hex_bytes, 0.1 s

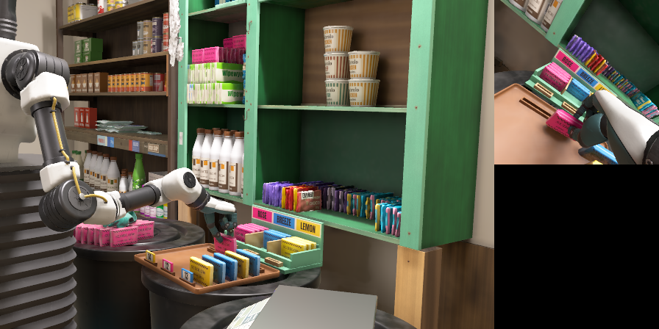R -56 369 1508, 21 97 16, 78 -26 57, 4, tips 15 33 124, 16 62 125, 6 44 71, -10 40 63, -21 40 57. Base. Camera 1087, 0 11 99, 100 -2 0

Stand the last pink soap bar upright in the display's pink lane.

8B18EA7AB800800800FFF800800800800800800800800800800800800800800800800800800
